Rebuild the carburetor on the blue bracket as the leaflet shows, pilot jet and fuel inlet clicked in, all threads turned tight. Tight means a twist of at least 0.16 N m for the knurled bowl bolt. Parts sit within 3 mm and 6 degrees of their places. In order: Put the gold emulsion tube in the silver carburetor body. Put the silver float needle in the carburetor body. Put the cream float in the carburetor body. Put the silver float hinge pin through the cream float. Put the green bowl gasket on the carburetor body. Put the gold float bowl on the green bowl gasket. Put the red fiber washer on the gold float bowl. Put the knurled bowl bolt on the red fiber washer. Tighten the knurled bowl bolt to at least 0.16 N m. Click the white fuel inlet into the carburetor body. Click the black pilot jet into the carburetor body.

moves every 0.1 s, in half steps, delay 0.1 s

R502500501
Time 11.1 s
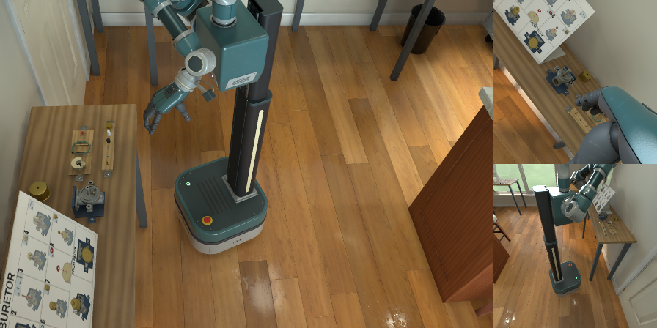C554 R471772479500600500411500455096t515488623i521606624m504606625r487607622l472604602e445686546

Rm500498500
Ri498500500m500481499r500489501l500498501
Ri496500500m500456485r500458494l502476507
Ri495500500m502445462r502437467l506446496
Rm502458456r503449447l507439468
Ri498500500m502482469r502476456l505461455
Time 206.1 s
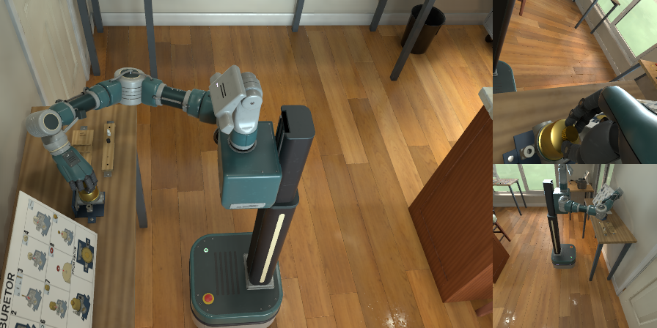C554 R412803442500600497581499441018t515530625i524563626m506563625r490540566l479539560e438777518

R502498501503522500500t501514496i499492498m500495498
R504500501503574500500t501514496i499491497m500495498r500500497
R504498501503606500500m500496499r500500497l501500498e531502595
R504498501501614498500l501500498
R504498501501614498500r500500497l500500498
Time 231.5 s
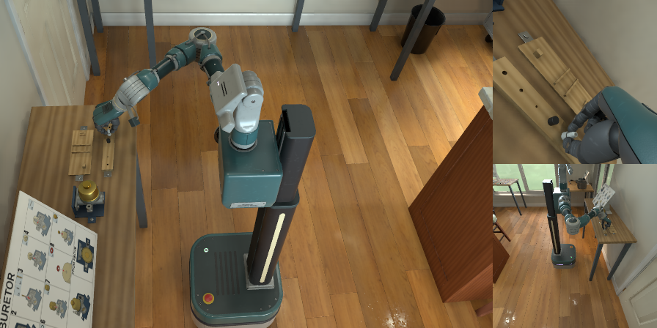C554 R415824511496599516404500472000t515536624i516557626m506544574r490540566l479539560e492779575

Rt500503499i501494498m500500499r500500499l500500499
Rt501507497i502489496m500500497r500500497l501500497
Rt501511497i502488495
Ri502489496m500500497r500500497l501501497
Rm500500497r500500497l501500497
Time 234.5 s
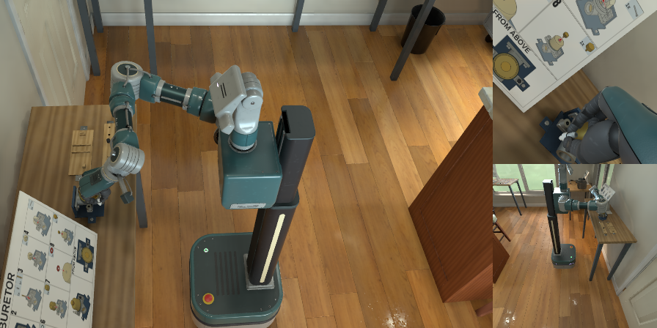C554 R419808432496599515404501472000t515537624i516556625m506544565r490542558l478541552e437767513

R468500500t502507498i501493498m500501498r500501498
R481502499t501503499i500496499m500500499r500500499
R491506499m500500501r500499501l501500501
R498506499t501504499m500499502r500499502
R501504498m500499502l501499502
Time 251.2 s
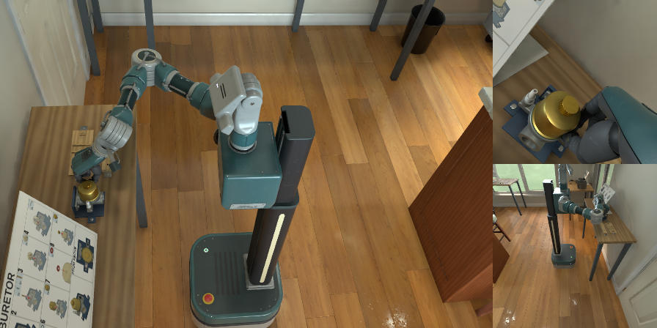C554 R411815452500600500404500472000t518537623i516559625m507544569r490540562l479540556e448777541

Rt497492501i499505500m500499504r500500502l500500502
Rt500499500i500501500m500500502r500500501l500500501
Ri500499500r500500501
R502496501i500499500
R500494503502500501500
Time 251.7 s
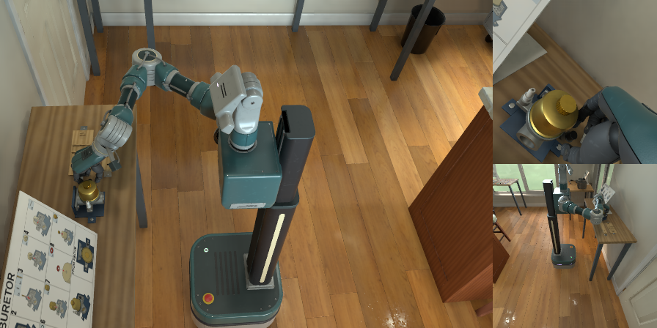C554 R411815453500600500404500472013t515527624i515566625m506543574r490540566l479539559e448777541

R500496503
hold
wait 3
R504498498
Rt500502500i500498500
Rt500504500i500495500
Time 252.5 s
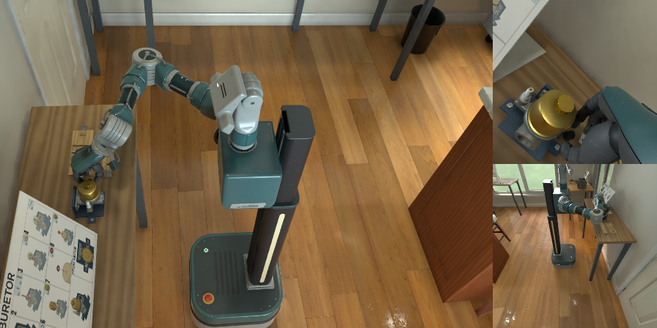C554 R411814453500600500404500472012t515528624i515566625m506544574r490540566l479539559e448776541

R504500498
Rt500504500i500495500
Rt500503500i501495500
Rt500503500i501495500
Rt500503500i500499500
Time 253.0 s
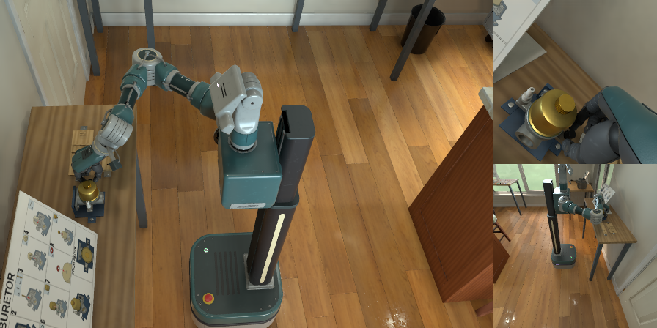C554 R411814453499600500404500472004t515533624i515560626m506544574r490540566l479539559e448776541

Rt500504500
Rt500504500
Rt500503499i501492498m500500499
Rt501510496i503485495m500500497r500500497l500500498
Rt502517493i504478491
Rt502518493i504479491m500500497r500500497l501500497
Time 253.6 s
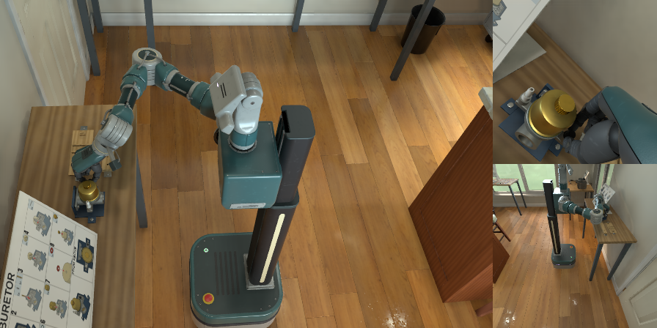C554 R411814453499600500404500472000t515536624i516558626m506544573r490540565l479539558e448776541

Rm500500497r500500497
Rm500500497r500500497l501501498
R502498497t502516494i496484493m500500497r500500497l501501498
Rt501518493i495482492m500500497r500500497l500500498
Rt502518493m500500497l500500498
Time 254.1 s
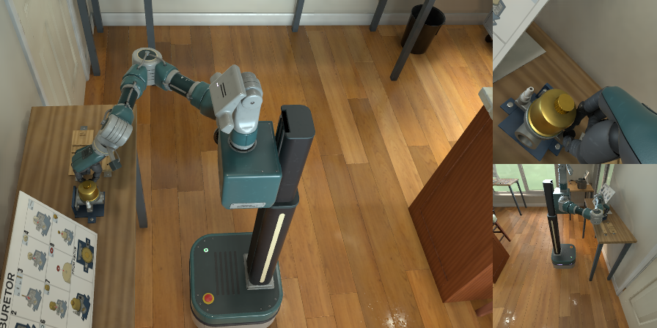C554 R411814453500600500404500472000t515537624i519556625m506544568r490540560l479540555e448776541

Rt505518493i503482492m500500497r500501497l500500498
R501496506t506518493i503483493m500500497l500501498
R500492503
R500490503i503482493m500501498r500501499l500501499
hold
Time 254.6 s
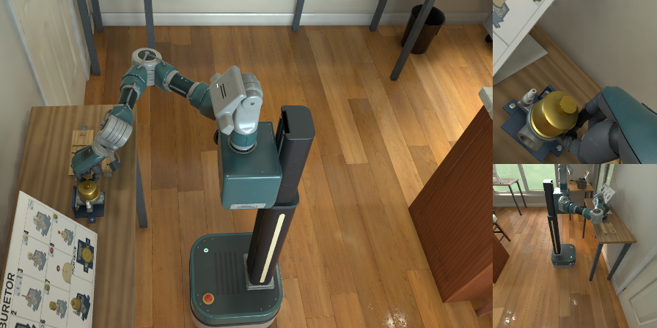C554 R412814452500600500404500471000t516537624i516556625m506544564r490541557l479541552e448776541

hold
Rr499501499l500501499
hold
Rt502516494r499501499
Rt499514495i504481492
hold
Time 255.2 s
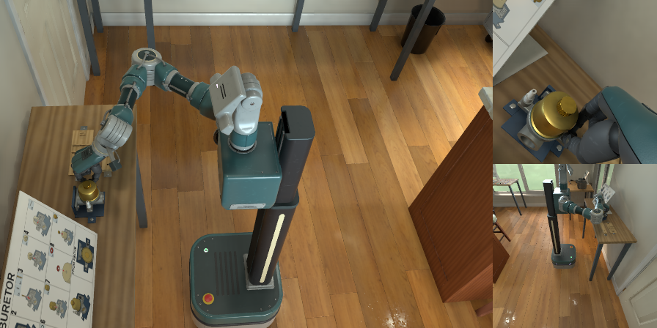C554 R412814452500600500404500471000t519540623i516557625m506545563r490542556l478542551e448776541

Rt498514495i502480491r500501500
R503494500500500500500
R503496495t494521490i497476487
R505500493t493523489i496475487
R504502498t497512496i495482492
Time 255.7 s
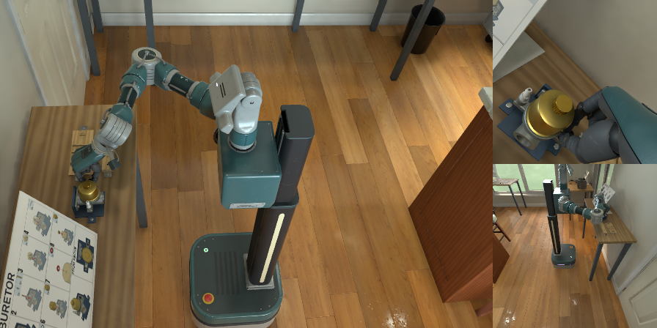C554 R411814453500600500404500472000t521540623i521553625m506545563r490543556l478542551e448776541

Rt505497501i506500500
R501502506t505495501i507502500
Rt500495501i503503500
Rt498495501i502503500
Rt498496501i502505501m500500501
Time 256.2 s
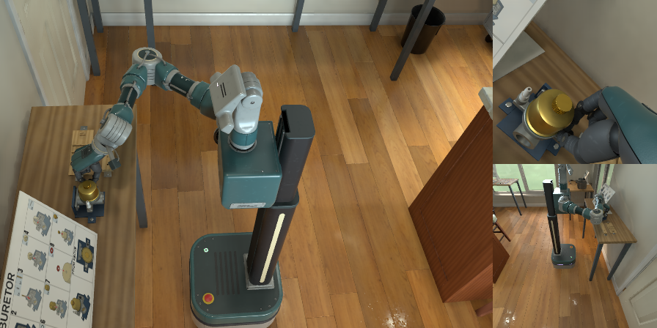C554 R411814454500600501404500472000t526538623i525554625m506545563r490543556l478542551e448776542

Rt494493501i497509502m500499505r500500503l500499501
Rt493494501i493511502m500498507r500498506l501498505
Rt492496500i490512501m500499508r500496505l500498504
Ri489507499m500500506r500498505l501498506
Ri496500499r500501503
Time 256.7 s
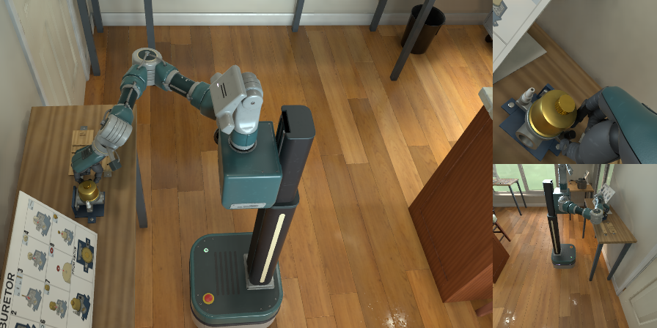C554 R411814453500600500404500472009t517531624i515567625m506543572r490540562l478539555e448776541

R502500501t498500500i500497500m500500502r500501503l501500504
Rr500500502l500500502
hold
Rr500499501
Ri500499500
Rr500500501
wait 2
Rt500504500i501494500
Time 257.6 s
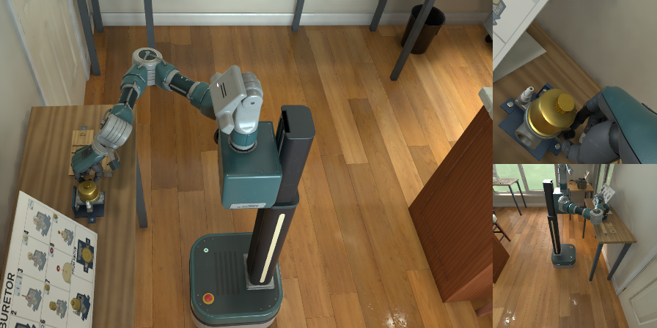C554 R411814454500600500404500472008t515531624i515563626m506543574r490540566l478539559e448776542

hold
Rt500504500i501494500
Rt500504500i500499499
hold
Rt500502499i500495498
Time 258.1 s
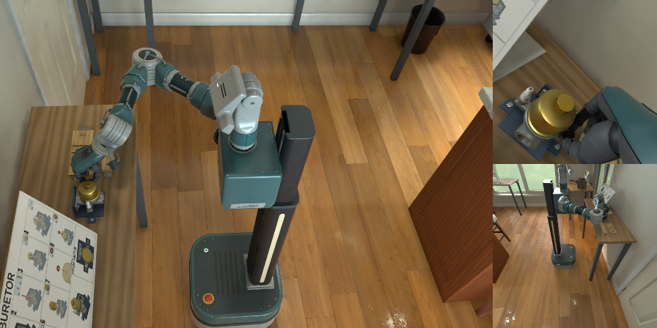C554 R411814454500600500404500472002t515535624i516560626m506543574r490540566l478539559e448776542

Rt501505498i502490498m500500498r500500498l501500499
Rt501509497i502485496m500500497r500500497l501501497
Rt501510497m500500497
Rm500500497r500500497l501500497
Ri502488496m500500497r500500497l500500498
Rm500500497l500500498
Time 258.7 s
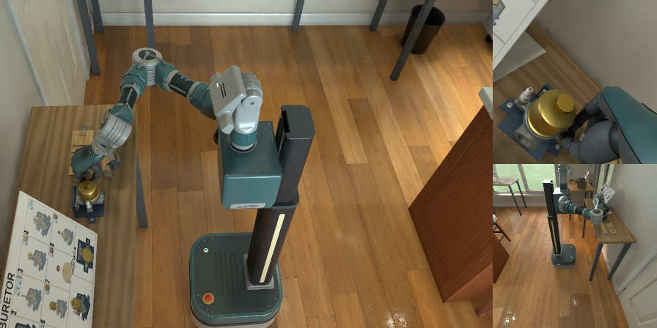C554 R411814454500600500404500472000t515535624i516558626m506544571r490540563l479540556e448776542

Rm500500497r500500497l500500498
R504498498
R504494498m500500497r500501497l500501498
R504492498
hold
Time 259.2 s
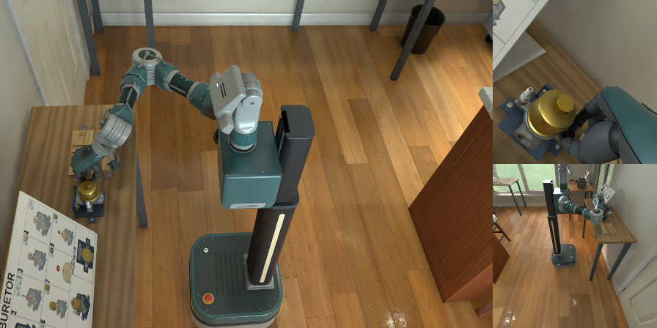C554 R411814454500600500404500472000t515535624i516558626m507544566r490541558l478540553e448776542

Rm500501497r500501498l500501498
hold
hold
Rr499502499
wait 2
Rt500505499i501493498r500499500
Rt500499500i500499500
R503494500i500501500
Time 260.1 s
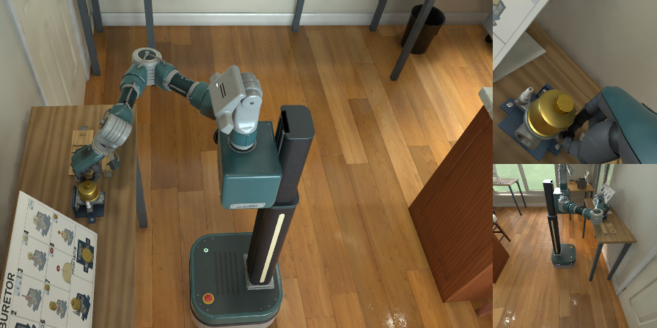C554 R411814454500600500404500472001t515536624i516558626m507545563r490543556l478541551e448776542

Rt500498500i500501500
Rt500498500i500501499
Rt500497500i500502499
Rt500498500i499503499
hold
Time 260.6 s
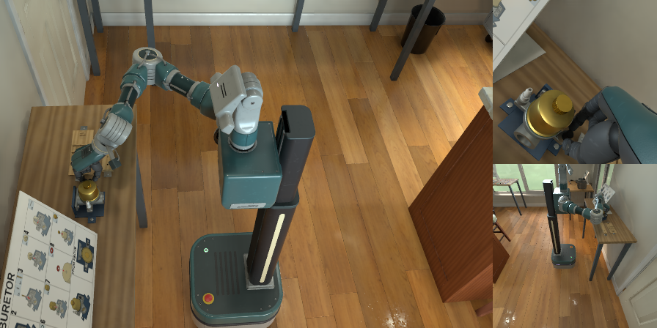C554 R411813454500600500404500472005t515533624i516561626m507545563r490542556l478541551e449776542

Rm500500502r501498503l500499501
Rt500499500m500499507r500499506l501498505
R504492498i500499500m500499505r500499505l501499504
R504480498m500499508l500500505e502484501
R508462506t500493500i500505500r500500502l500499504
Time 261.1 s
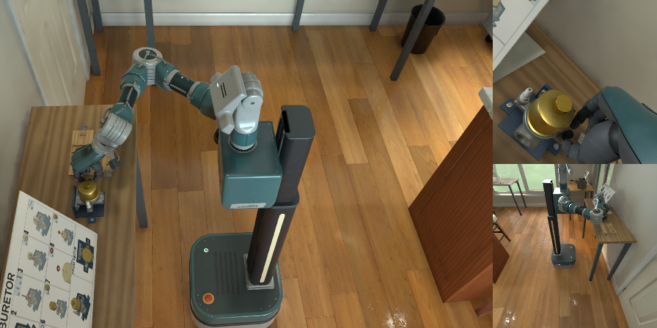C554 R411813454500600500404500472008t515531624i515564625m507544568r490541561l479540554e449776542

R518442523t500488500i500511500m499500505r500500502l500499504
R532426542t500484500i500516500r500500502
R541422556t501484500i500516500r500500502
R545424561m500500501r500500502l501500501
R545430561t500494500r500500502
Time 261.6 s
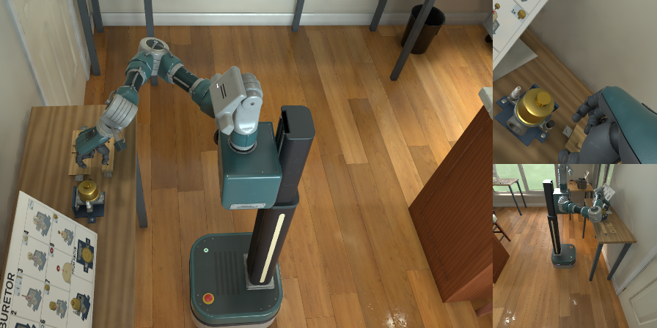C554 R417798461500600500404500472031t515516624i515579626m506543574r490540564l478539559e454769548

R536444550e543474540
R526462533e532480530
R514478515e517492517
hold
hold
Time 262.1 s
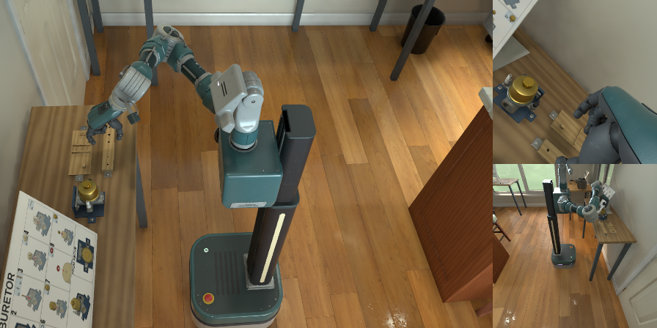C554 R424786472500600500404500472039t515509624i515584625m506543574r490540566l479539560e462764557

hold
R503498500
hold
hold
hold
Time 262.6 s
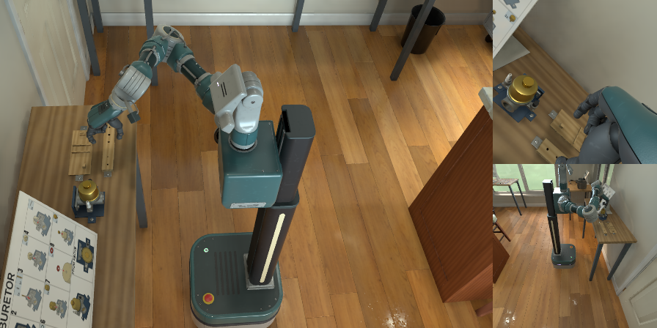C554 R424786473500600500404500472039t515509624i515584625m506543574r490540566l479539560e462764557

hold
hold
hold
hold
hold
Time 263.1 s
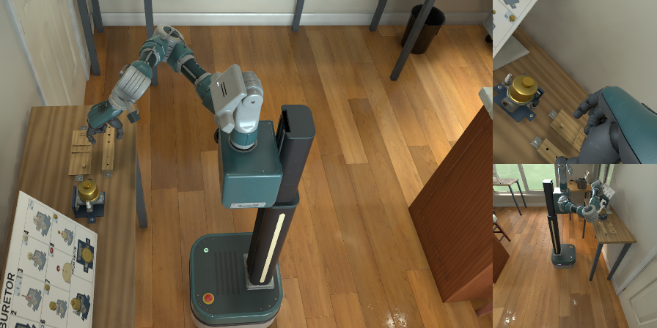C554 R424786473500600500404500472039t515509624i515584625m506543574r490540566l479539560e462764557

done
